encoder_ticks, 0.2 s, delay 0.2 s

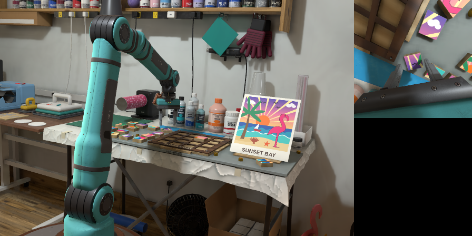R joints -30 6 108 0 65 -37, 610 312 66, 0 -1 -100, -92 40 -1, 58. Camera -438 -1140 440, 59 78 -19, 80 -60 5
1710,2121,3280,2043,2787,1629,58

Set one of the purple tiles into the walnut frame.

1708,2125,3284,2046,2779,1624,58
